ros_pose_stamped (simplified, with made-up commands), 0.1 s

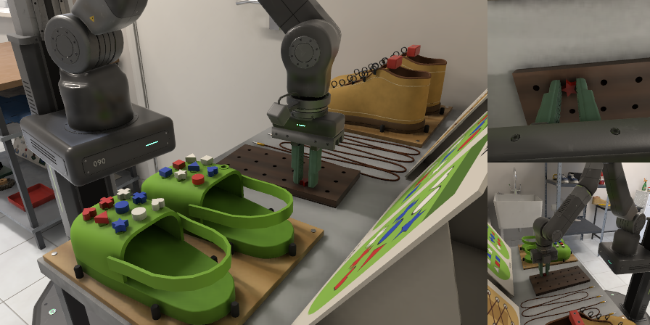R 552 135 22, 1 0 -100, -98 -22 -1, 18. Camera 926 -365 365, -65 61 -45, 70 72 -4
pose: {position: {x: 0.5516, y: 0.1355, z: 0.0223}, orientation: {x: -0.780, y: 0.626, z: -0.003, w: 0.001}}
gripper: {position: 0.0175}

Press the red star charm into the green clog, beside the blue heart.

pose: {position: {x: 0.5508, y: 0.1347, z: 0.0414}, orientation: {x: -0.780, y: 0.626, z: -0.003, w: 0.001}}
gripper: {position: 0.0000}
